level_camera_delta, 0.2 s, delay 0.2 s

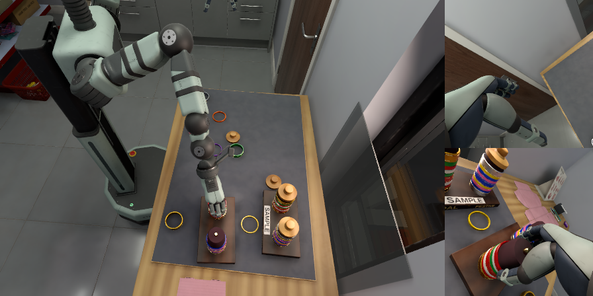R -8 781 322, 3 100 0, 26 -1 -97, 60, tips 13 4 104, 18 76 105, 3 77 105, -10 71 102. L -4 461 885, 0 100 0, -99 0 -17, 81, tips 13 10 103, 18 -89 104, 3 -89 105, -11 -90 102. Base. Camera 893, 1 83 56, 100 -1 0

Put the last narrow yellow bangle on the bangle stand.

R540455486500502500521t500488500i499510500m500510500r500516500 L499500500500500500500 B500500500
